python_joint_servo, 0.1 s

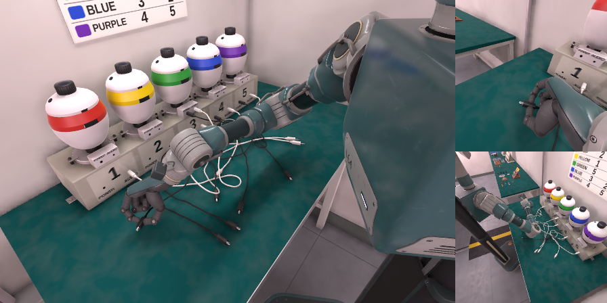R joints 24 44 -48 118 -157 60 -103, 499 -55 43, 7 46 -88, 99 -15 0, 2, tips 18 34 107, 21 55 108, 7 45 63, -11 43 56, -22 42 51. Torso joints 704. Base. Camera 233 264 538, 13 -77 -62, -99 -14 -3
arm.servo_j([0.424, 0.760, -0.833, 2.062, -2.747, 1.043, -1.804])
arm.gripper.move(0.002)
arm.move_thumb(0.018, 0.034, 0.107)
arm.move_index(0.021, 0.055, 0.108)
arm.move_middle(0.007, 0.045, 0.063)
arm.move_ring(-0.011, 0.043, 0.056)
arm.move_little(-0.022, 0.042, 0.051)
torso.move(0.704)
base.move(0.000, 0.000, 0.000)

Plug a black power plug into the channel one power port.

arm.servo_j([0.435, 0.764, -0.829, 2.069, -2.734, 1.054, -1.807])
arm.gripper.move(0.000)
arm.move_thumb(0.021, 0.047, 0.099)
arm.move_index(0.021, 0.044, 0.101)
